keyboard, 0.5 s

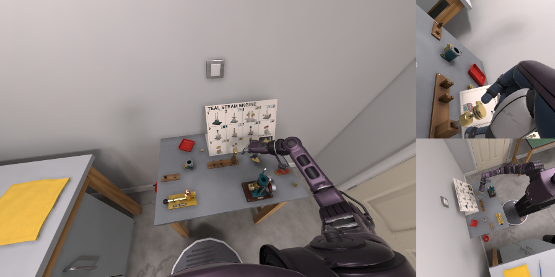R 193 564 393, -27 93 24, -92 -33 24, 21, tips 13 16 105, 13 63 105, 5 36 63, -8 34 56, -18 33 50. Base. Camera 711, 0 75 66, 100 0 0

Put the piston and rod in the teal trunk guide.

> a28 f4 w31 i13 q15 l6
